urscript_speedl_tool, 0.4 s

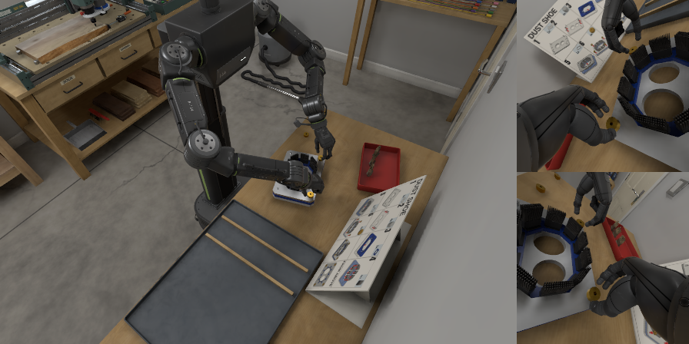R 144 950 671, -3 100 -1, 88 3 47, 29, tips 12 18 105, 20 59 105, 5 60 105, -8 33 54, -18 33 47. L 207 949 854, -1 100 1, -51 -1 86, 28, tips 13 -19 104, 20 -60 105, 5 -60 106, -8 -34 55, -18 -33 49. Base. Camera 1873, -4 78 63, 100 5 0

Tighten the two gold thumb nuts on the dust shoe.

speedl(in_tool([0.000, 0.001, 0.037, -0.03, -0.01, -0.71]), a=5) # right
rq_move(166) # right
set_thumb([0.000, 0.000, 0.000]) # right
set_index([0.000, 0.000, 0.000]) # right
set_middle([0.000, 0.000, 0.000]) # right
set_ring([0.000, 0.000, 0.000]) # right
set_little([0.002, 0.000, 0.007]) # right
speedl(in_tool([0.000, 0.001, 0.037, 0.00, 0.00, -0.71]), a=5) # left
rq_move(166) # left
set_thumb([0.000, 0.000, 0.000]) # left
set_index([0.000, 0.000, 0.000]) # left
set_middle([0.000, 0.000, 0.000]) # left
set_ring([0.000, 0.000, 0.000]) # left
set_little([0.000, 0.000, 0.000]) # left
set_base([0.000, 0.000, 0.000])
